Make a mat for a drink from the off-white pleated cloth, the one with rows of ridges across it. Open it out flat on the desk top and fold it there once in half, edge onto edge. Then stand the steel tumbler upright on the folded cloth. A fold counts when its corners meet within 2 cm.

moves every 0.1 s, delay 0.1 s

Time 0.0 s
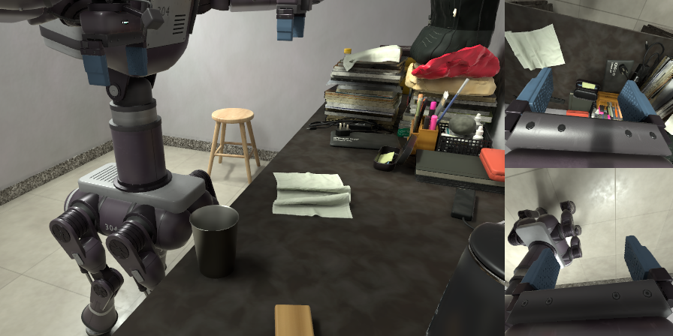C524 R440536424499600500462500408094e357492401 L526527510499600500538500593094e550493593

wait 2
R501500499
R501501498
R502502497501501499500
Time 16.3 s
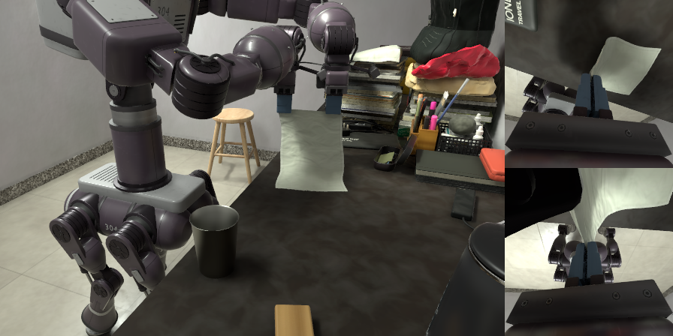C524 R522572501500600500488500401002e476539427 L554573496500600500490500401002e549510582

hold
hold
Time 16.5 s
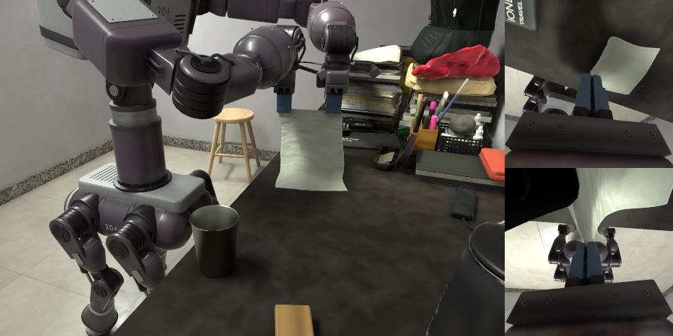C524 R522572501500600500488499401002e477539427 L554572496500600500490500401002e549510582

hold
L500502499
hold
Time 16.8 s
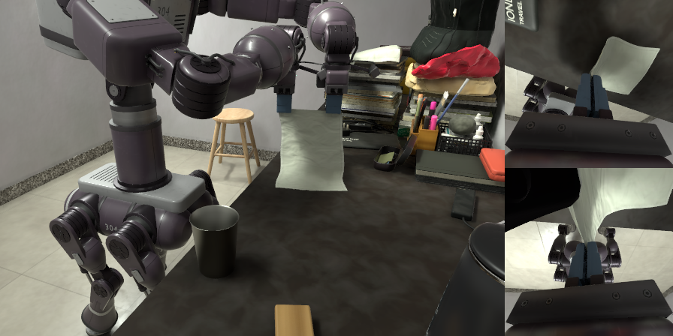C524 R522572501500600500488500401002e477539427 L554572496500600500490500401002e549510582

hold
hold
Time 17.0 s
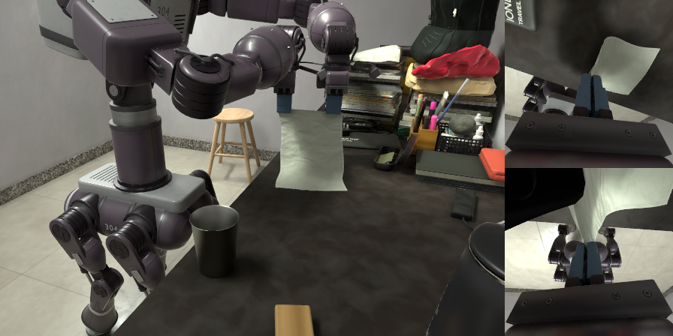C524 R522572501500600500488500401002e477539427 L554573496500600500490500401002e549511582

hold
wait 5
R501508493500499500500 L500508495500499500500e499501494
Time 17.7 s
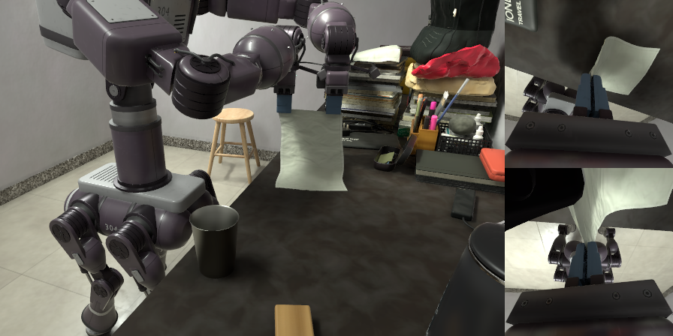C524 R522572501500600500488500401002e477539427 L554573496500600500490500401002e549511582

R501516484500497500500 L500516489500497500500
R499523472500496500500 L499523479500496500500
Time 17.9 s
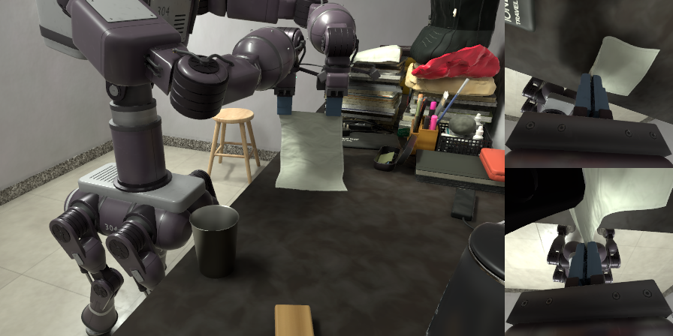C524 R522574499500600499490499401002e476539427 L554575495500600500491500400002e549511581

R499526465500496500500 L498526472500497500500
R498525459500497500500 L497526464500498500500
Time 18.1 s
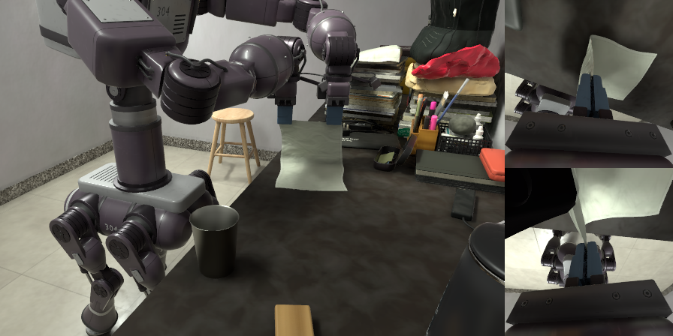C524 R522580492499600499493499400002e472540423 L554580490500600500494500400002e547513576

R496523457 L497523459
R496524458 L496524459
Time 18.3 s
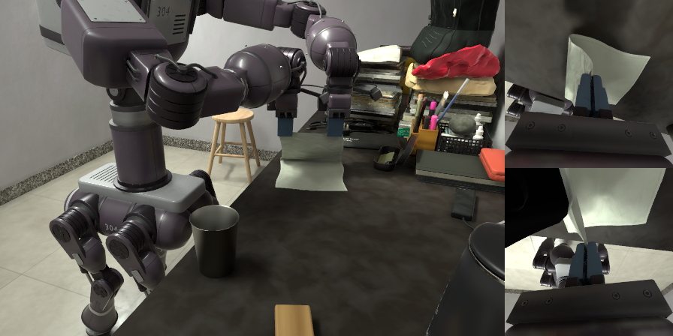C524 R522585483499600499495499400002e467541418 L553585482500600500495500400002e545517568

R496525462 L496526462
R497523469e481499486 L497524470
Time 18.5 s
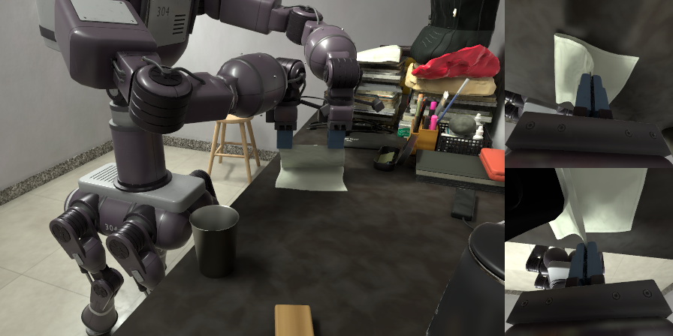C524 R521590475499600500495500400002e461542414 L553591473500600500495500400002e541521559

R498517478500500499500 L498518478
R499509489 L499509488
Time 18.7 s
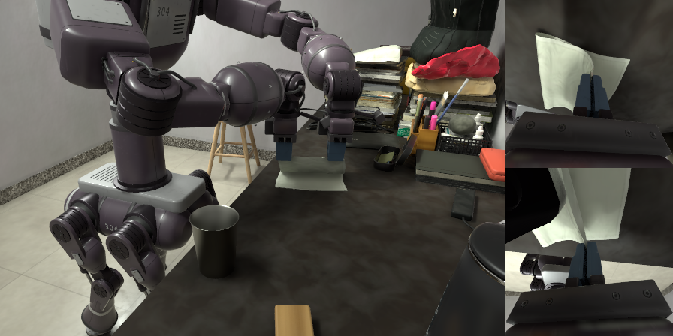C524 R520595468499600500495500400002e456542411 L552595467500600500495500400002e536524551

hold
hold
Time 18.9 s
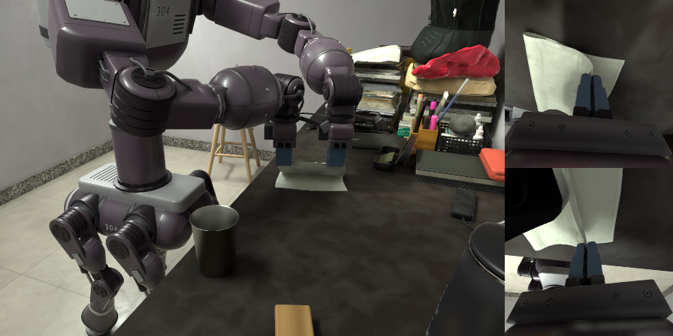C524 R520596467500600500495500400002e454542409 L552597465500600500495500400002e534526547

hold
R500500500 L500501500
hold
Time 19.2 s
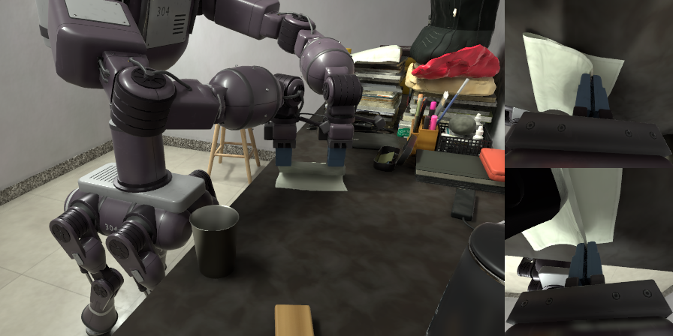C524 R520596467500600500495500400002e454542409 L552597465500600500495500400002e534526547

R501500501
hold
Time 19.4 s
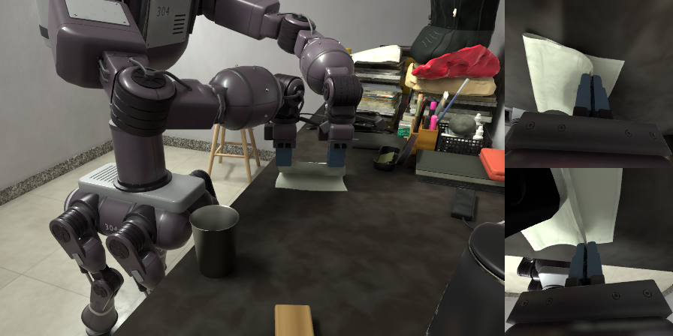C524 R520596467500600500495500400002e454542409 L552597465500600500495500400002e534526547

hold
hold
R498506495500501500500 L500506493500501500500
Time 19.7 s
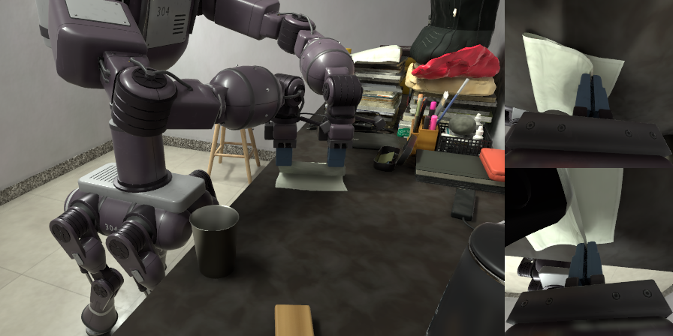C524 R520596467500600500495500400002e454542410 L552597465500600500495500400002e534526547

R497512489 L499513487
R497517484500502500500 L498517482500502501500
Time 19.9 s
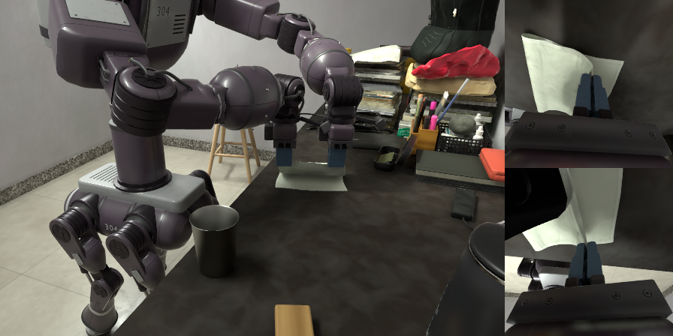C524 R520597466500600500494500400002e454542409 L552598464500600500494500400002e533526545

R498516484500502500500 L499517483500502500500
R498514488 L499515487
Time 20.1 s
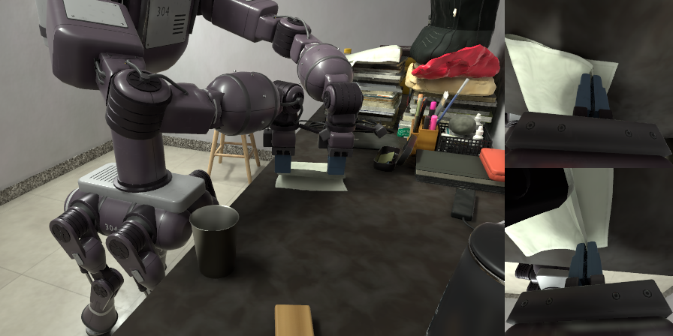C524 R519601463500600500493500400002e452543409 L551601461499600500493500400002e529529540

R498511492500501500526 L499511491500501499526
R499506496 L500506496
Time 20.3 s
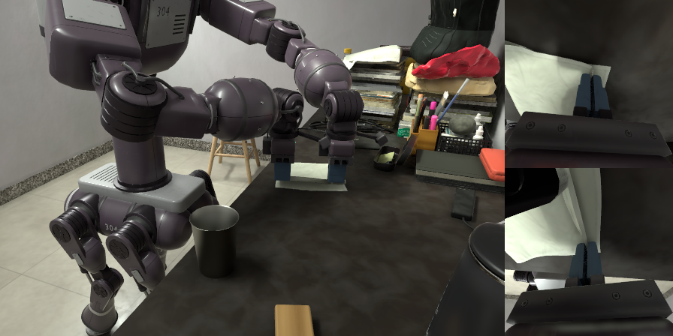C524 R519604460500600500492500400002e450544408 L551605458500600500492500400002e524531535

L500502499500500500500
R500500500 L500500500
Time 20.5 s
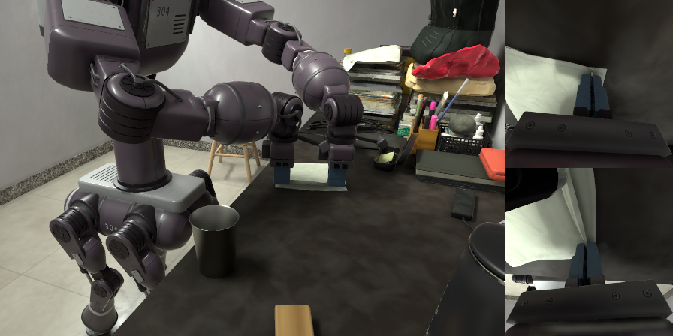C524 R518605459500600500491500400002e449544408 L551606456500600500491500400002e522531533

hold
hold
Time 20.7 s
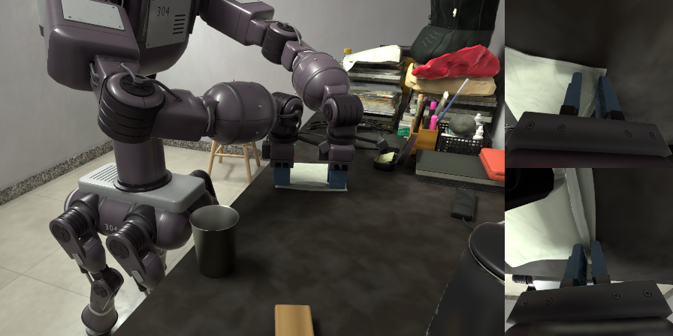C524 R518605459500600500491500400018e449544408 L551606456500600500491500400028e522531533

R500499500 L500499500
R500490500 L500490501
